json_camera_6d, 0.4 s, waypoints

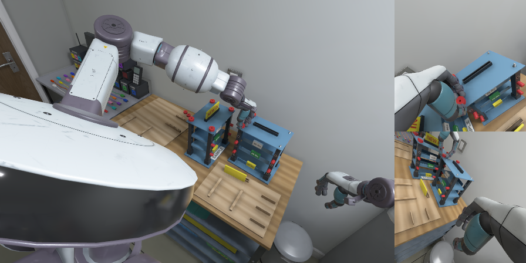R 486 252 791, -5 73 68, -3 -68 73, 31, tips 22 32 153, 33 84 154, 9 83 154. L 212 -35 979, -6 73 68, -66 48 -58, 18, tips 22 -37 153, 34 -75 154, 9 -77 155. Base. Camera 890, 5 -74 -67
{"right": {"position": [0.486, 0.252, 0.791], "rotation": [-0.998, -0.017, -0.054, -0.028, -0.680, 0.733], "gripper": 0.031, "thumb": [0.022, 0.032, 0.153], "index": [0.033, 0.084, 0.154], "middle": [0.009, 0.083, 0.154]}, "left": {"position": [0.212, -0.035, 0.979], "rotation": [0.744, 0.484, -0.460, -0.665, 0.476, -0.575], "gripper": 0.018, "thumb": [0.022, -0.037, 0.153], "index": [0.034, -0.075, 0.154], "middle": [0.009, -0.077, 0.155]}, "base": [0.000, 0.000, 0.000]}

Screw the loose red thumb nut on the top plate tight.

{"right": {"position": [0.486, 0.252, 0.791], "rotation": [-0.998, -0.017, -0.054, -0.028, -0.680, 0.733], "gripper": 0.031, "thumb": [0.022, 0.032, 0.153], "index": [0.033, 0.083, 0.154], "middle": [0.009, 0.083, 0.154]}, "left": {"position": [0.211, -0.035, 0.979], "rotation": [0.293, 0.654, -0.697, -0.955, 0.158, -0.252], "gripper": 0.003, "thumb": [0.022, -0.049, 0.150], "index": [0.033, -0.067, 0.152], "middle": [0.009, -0.070, 0.152]}, "base": [0.000, 0.000, 0.000]}
